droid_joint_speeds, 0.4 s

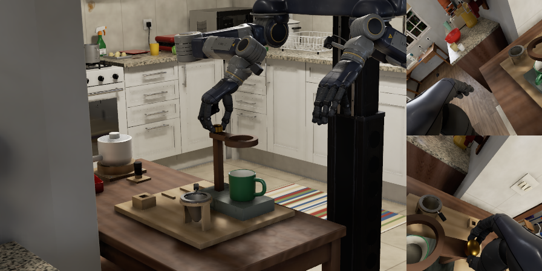R joints 9 85 -89 93 48 -99 100, 500 3 1091, 0 0 -100, 94 -33 0, 19, tips 10 31 123, 24 65 124, 6 65 124, -10 42 56, -22 42 51. L joints 88 72 -65 120 70 -86 24, 409 343 1160, 0 0 -100, -100 0 0, 96, tips 15 12 123, 21 -106 124, 4 -106 125, -13 -107 122, -28 -104 102. Torso joints 696. Base. Camera 1706 1437 1525, -61 -76 -24, -77 63 -3

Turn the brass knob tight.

[-0.04, -0.01, 0.01, -0.04, 0.00, -0.07, 0.08, 0.77, -0.026, -0.086, 0.035, 0.008, 0.043, 0.013, 0.002, 0.043, 0.018, 0.000, 0.000, 0.000, 0.000, 0.000, 0.000, 0.00, 0.00, 0.00, 0.00, 0.00, 0.00, 0.00, 0.00, 0.000, 0.000, 0.000, 0.000, 0.000, 0.000, 0.000, 0.000, 0.000, 0.000, 0.000, 0.000, 0.000, 0.000, 0.000, 0.000, 0.000, 0.000, 0.000]
